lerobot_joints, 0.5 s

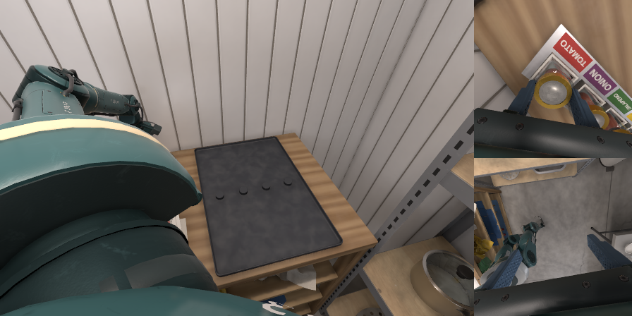R joints 77 140 -42 135 -54 108 -155, 112 -427 437, 0 0 -100, -34 -94 0, 110. L joints 57 88 -104 47 -55 57 -117, 217 750 91, 0 0 -100, -91 -42 0, 56. Torso joints 499. Base. Head 50 42. Camera 83 64 634, 48 57 -67, 77 -64 0
{"right_j1.pos": 76.8, "right_j2.pos": 139.7, "right_j3.pos": -42.5, "right_j4.pos": 135.3, "right_j5.pos": -53.7, "right_j6.pos": 108.3, "right_j7.pos": -154.5, "right_grip.pos": 100, "left_j1.pos": 57.3, "left_j2.pos": 88.2, "left_j3.pos": -104.4, "left_j4.pos": 47.4, "left_j5.pos": -55.0, "left_j6.pos": 56.6, "left_j7.pos": -116.7, "left_grip.pos": 51, "t1.pos": 499.1, "forward.pos": 0.0, "left.pos": 0.0, "turn_left.pos": 0.0, "pan.pos": 50.0, "tilt.pos": 41.9}

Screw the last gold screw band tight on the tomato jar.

{"right_j1.pos": 76.8, "right_j2.pos": 139.7, "right_j3.pos": -42.4, "right_j4.pos": 135.3, "right_j5.pos": -53.7, "right_j6.pos": 108.3, "right_j7.pos": -154.5, "right_grip.pos": 100, "left_j1.pos": 54.4, "left_j2.pos": 88.1, "left_j3.pos": -101.4, "left_j4.pos": 47.4, "left_j5.pos": -55.1, "left_j6.pos": 56.6, "left_j7.pos": -165.4, "left_grip.pos": 42, "t1.pos": 499.0, "forward.pos": 0.1, "left.pos": -0.1, "turn_left.pos": 0.0, "pan.pos": 49.9, "tilt.pos": 41.9}
